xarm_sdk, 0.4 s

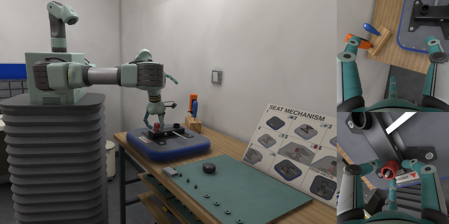R 464 18 119, 12 28 -95, -61 -74 -29, 51, tips 0 -36 146, 27 16 146, -28 16 146. L 536 306 266, 50 -31 -81, -51 -86 1, 142, tips 0 82 147, 71 -41 147, -71 -41 147. Base. Camera 338 -1136 479, 15 96 -24, 99 -15 3
right.set_servo_cartesian([463.9, 18.0, 119.1, -163.0, 4.6, -38.2])
right.set_gripper_position(303)
right.move_thumb(0.0, -35.6, 146.2)
right.move_index(27.3, 15.8, 145.9)
right.move_middle(-28.4, 16.2, 146.0)
left.set_servo_cartesian([535.6, 305.6, 265.9, 179.0, -36.0, -29.8])
left.set_gripper_position(850)
left.move_thumb(0.0, 82.0, 146.6)
left.move_index(71.1, -41.0, 146.5)
left.move_middle(-71.1, -41.0, 146.5)
base.move(0.0, 0.0, 0.0)

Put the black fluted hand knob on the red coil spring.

right.set_servo_cartesian([464.0, 17.3, 129.5, -163.0, 4.6, -38.2])
right.set_gripper_position(310)
right.move_thumb(0.0, -34.3, 146.2)
right.move_index(29.2, 17.3, 146.9)
right.move_middle(-29.7, 17.4, 147.0)
left.set_servo_cartesian([535.6, 305.8, 265.8, 179.1, -35.9, -29.8])
base.move(0.1, -0.1, 0.0)
